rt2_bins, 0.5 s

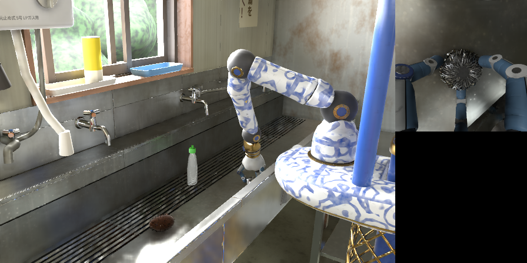R 395 -129 28, 6 -33 -94, -95 -32 5, 63, tips 0 -40 146, 34 20 147, -34 20 147. Camera -205 1181 716, 54 -78 -31, -82 -57 0

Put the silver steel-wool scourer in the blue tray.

0 127 131 158 128 128 128 174 128 131 127 124 126 127 132 125 127
